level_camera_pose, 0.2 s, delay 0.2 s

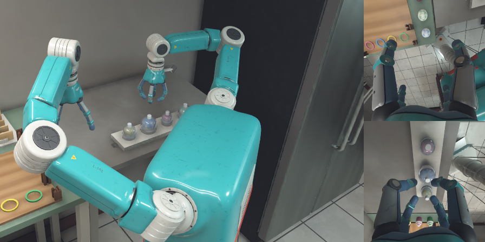R -31 864 1394, -4 100 -4, -13 -4 -99, 41, tips 0 -28 123, 27 0 123, 0 27 123, -28 0 123. L -254 722 1007, 0 100 0, 33 0 94, 126, tips 0 73 123, 73 0 123, 0 -73 123, -73 0 123. Base. Camera 1023, 5 57 82, 100 -10 0
R492716598496600496487496401041t500500500i500500500m500500500r500500500 L437681502500600500533500594126t500500500i500500500m500500500r500500500 B500500500

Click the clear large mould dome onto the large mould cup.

R496706610496600496487496401045t500499500i503500500m500502500r499500500
